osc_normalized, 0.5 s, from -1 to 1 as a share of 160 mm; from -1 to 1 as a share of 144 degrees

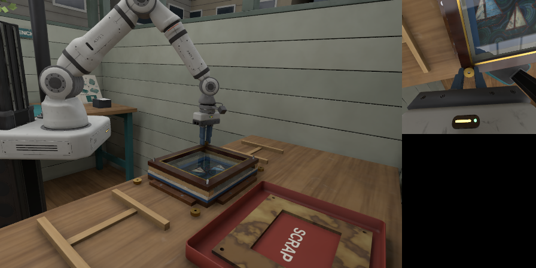R 590 15 78, -1 0 -100, -79 -61 1, 23. Base. Camera 466 -892 351, 11 96 -26, 99 -10 5

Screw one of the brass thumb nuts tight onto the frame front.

[0.000, 0.000, 0.000, 0.000, -0.002, -0.210, 0.99, 0.000, 0.000, 0.000]
